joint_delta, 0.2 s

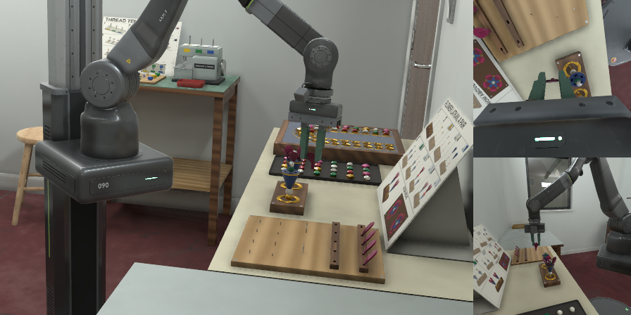R joints -42 41 84 -3 56 105, 492 287 140, 3 -4 -100, -88 -48 0, 23. Torso joints 462. Base. Camera 1569 -739 538, -77 58 -27, 59 81 6

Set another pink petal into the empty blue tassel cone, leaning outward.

R485473536499507696495 B500500500
